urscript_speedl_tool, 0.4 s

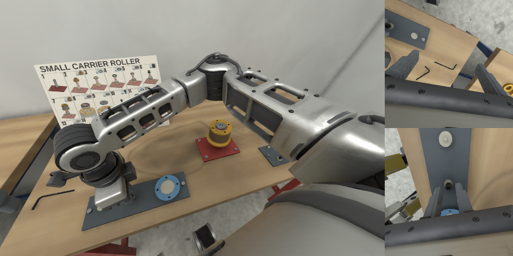R -176 375 126, 0 100 0, -44 0 90, 26. L -356 238 36, 0 100 0, -89 0 -45, 110. Base. Camera 421, 0 70 71, 100 0 0

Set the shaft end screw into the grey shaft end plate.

speedl(in_tool([0.000, 0.000, 0.026, 0.00, 0.00, 0.00]), a=5) # right
rq_move(194) # right
speedl(in_tool([0.000, 0.000, 0.000, 0.00, 0.00, 0.00]), a=5) # left
rq_move(0) # left
set_base([0.000, 0.000, 0.000])
